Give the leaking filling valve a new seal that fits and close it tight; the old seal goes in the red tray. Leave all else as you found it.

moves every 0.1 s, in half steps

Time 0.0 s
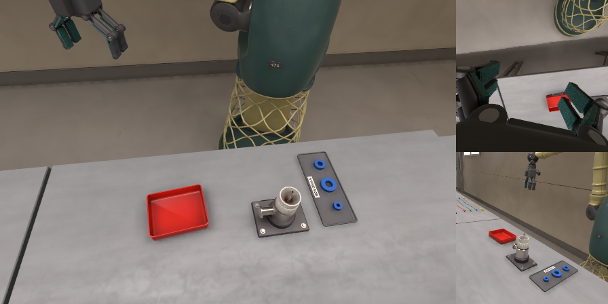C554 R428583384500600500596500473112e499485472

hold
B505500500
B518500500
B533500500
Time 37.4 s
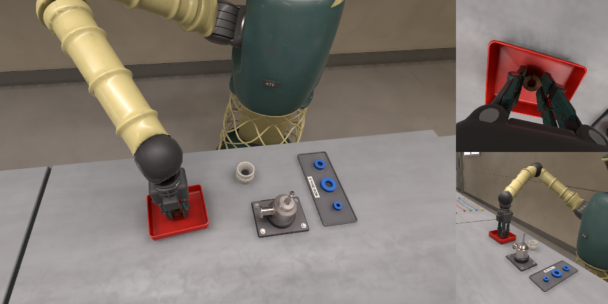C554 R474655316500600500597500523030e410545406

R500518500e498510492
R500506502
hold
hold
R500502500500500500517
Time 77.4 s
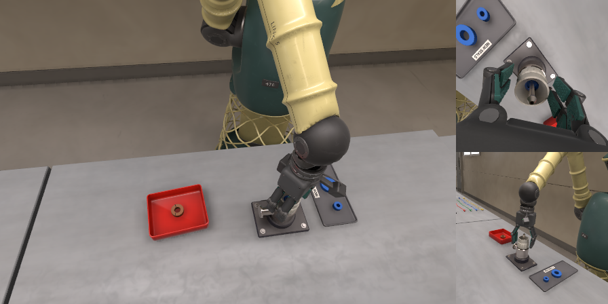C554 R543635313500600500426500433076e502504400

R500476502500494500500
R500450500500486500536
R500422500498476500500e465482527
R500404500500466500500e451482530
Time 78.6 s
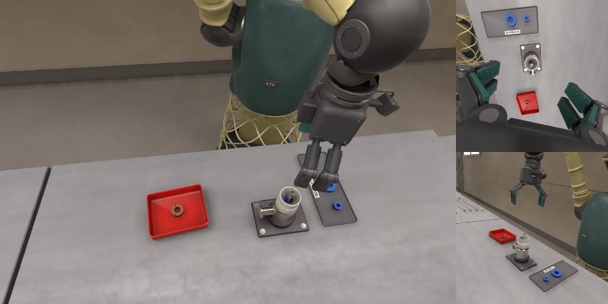C554 R543590313500600499477499403112e483497413

hold
hold
hold
hold
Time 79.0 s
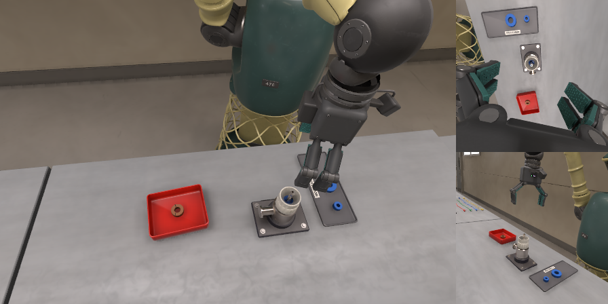C554 R543590313500600500476500403112e483497413

hold
hold
hold
hold
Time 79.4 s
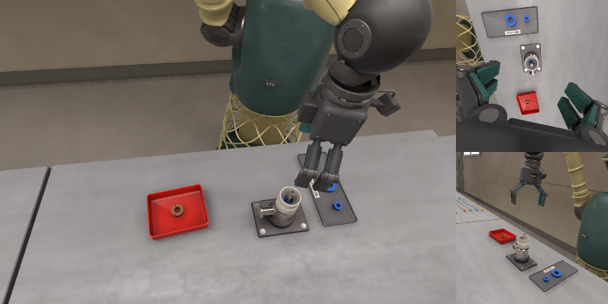C554 R543590313500600500476500403112e483497413

done
